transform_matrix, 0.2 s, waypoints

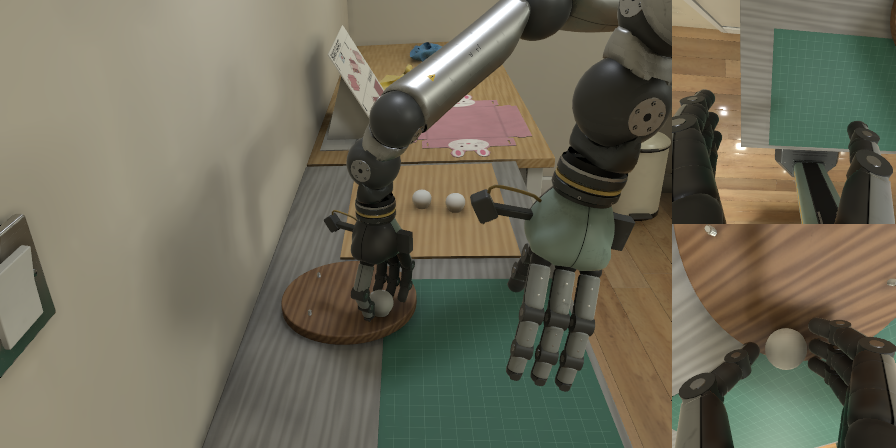R 654 -37 51, 0 0 -100, -46 -89 0, 49, tips 0 -34 145, 23 32 146, 0 33 147, -23 32 146. L 484 259 225, 25 -1 -97, 0 -100 1, 126, tips 0 76 145, 23 -74 147, 0 -74 147, -23 -74 147. Base. Camera 599 802 617, 12 -88 -45, -99 -10 -7
right matrix: 0.889 -0.458 0.000 0.654 -0.458 -0.889 0.000 -0.037 0.000 0.000 -1.000 0.051; gripper: 0.049; thumb: 0.000 -0.034 0.145; index: 0.023 0.032 0.146; middle: 0.000 0.033 0.147; ring: -0.023 0.032 0.146
left matrix: 0.967 -0.004 0.254 0.484 -0.001 -1.000 -0.011 0.259 0.254 0.011 -0.967 0.225; gripper: 0.126; thumb: 0.000 0.076 0.145; index: 0.023 -0.074 0.147; middle: 0.000 -0.074 0.147; ring: -0.023 -0.074 0.147
base: 0.000 0.000 0.000

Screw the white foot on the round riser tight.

right matrix: 1.000 0.022 -0.001 0.653 0.022 -1.000 -0.001 -0.037 -0.001 0.001 -1.000 0.051; middle: 0.000 0.032 0.146
left matrix: 0.967 -0.003 0.253 0.484 -0.001 -1.000 -0.012 0.259 0.253 0.011 -0.967 0.225
